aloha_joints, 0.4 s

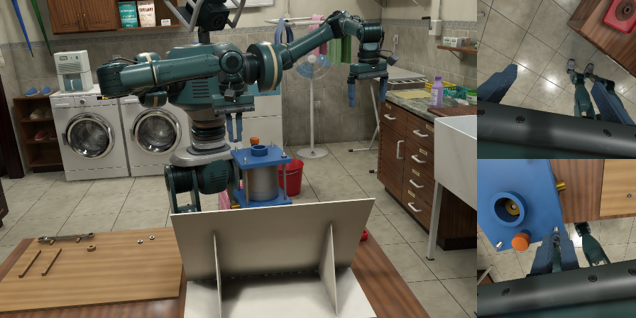R joints 100 28 -88 105 -80 94 -88, 412 -68 1132, 0 0 -100, -24 -97 0, 12. L joints -18 116 21 105 114 -85 23, 395 406 1168, 0 0 -100, 0 -100 0, 110. Torso joints 490. Base. Camera 1474 -508 1463, -87 37 -33, 41 91 -6
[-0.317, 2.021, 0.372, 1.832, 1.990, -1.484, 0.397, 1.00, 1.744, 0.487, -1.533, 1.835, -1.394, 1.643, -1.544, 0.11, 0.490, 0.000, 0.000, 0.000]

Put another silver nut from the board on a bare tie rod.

[-0.317, 2.022, 0.373, 1.831, 1.991, -1.483, 0.397, 1.00, 1.716, 0.489, -1.551, 1.848, -1.427, 1.617, -1.536, 0.00, 0.490, 0.000, 0.000, 0.000]
